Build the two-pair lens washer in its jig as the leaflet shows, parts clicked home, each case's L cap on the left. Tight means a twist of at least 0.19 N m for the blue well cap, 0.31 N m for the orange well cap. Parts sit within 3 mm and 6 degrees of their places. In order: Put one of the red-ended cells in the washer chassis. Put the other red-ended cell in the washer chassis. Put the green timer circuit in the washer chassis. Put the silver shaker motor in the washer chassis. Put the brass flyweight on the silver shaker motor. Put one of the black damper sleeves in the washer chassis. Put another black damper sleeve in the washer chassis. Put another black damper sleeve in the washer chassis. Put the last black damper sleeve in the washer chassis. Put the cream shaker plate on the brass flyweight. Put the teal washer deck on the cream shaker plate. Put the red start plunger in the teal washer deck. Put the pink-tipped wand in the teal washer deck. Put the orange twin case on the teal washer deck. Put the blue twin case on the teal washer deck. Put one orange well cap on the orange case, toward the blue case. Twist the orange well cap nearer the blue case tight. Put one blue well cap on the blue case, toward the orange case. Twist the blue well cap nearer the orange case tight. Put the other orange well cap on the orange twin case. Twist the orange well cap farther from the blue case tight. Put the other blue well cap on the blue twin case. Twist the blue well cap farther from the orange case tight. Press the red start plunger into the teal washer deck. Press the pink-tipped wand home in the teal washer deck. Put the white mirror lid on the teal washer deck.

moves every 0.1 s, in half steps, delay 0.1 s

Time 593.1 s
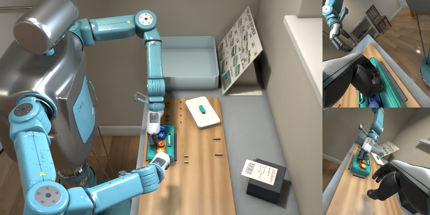C543 R491732419501597525545478586033t515523625i524571625m506571625e429664346 L482749469500600500503500600004t518468606i518440608m506457574e478664554

Lt500497500i501505500
Lt500500499i500501499
Lt500498498i500502498m500500497
Lt500497498i500503498
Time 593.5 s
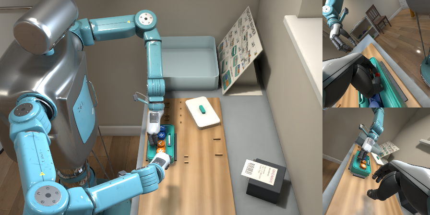C543 R491732419501597525545478586033t515523625i524571625m506571625e429664346 L482749469500600500503500600003t517467606i518442607m506457574e478664554

Lt501496498i501504498m500500497
Lm500500497
Lm500500497
Lt500497499m500500497
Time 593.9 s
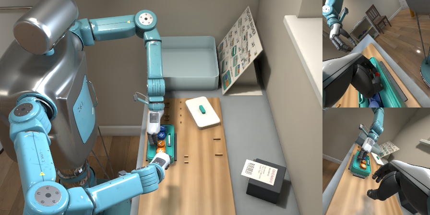C543 R491732419501597525545478586033t515523625i524571625m506571625e429664346 L483749469500600500503500600002t518466606i519442607m506457569e478664554

Lm500500497
hold
Lm500500497
hold
Lm500500497
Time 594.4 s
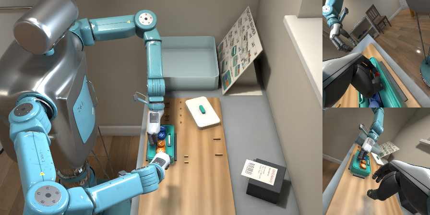C543 R491732419501597525545478586033t515523625i524571625m506571625e429664346 L482749469499600500503500600002t518466606i519442607m506457565e478664554

L500498500
L500496500
L500494500t500496499i500504499m500498499
L501494497
